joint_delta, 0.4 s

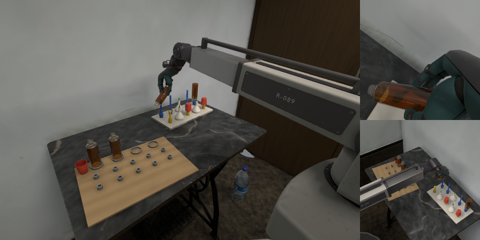R joints -8 95 212 8 -63 -6, 818 156 181, -8 7 -99, 97 25 -6, 32, tips 16 22 122, 24 69 123, 6 68 123, -8 28 64, -17 31 56. Torso joints 561. Base. Camera -5 488 499, 78 -40 -48, -45 -89 1

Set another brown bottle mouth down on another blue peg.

R497535531307480512485t501512497i499495499m500495499r500500499l500500500 B500500500
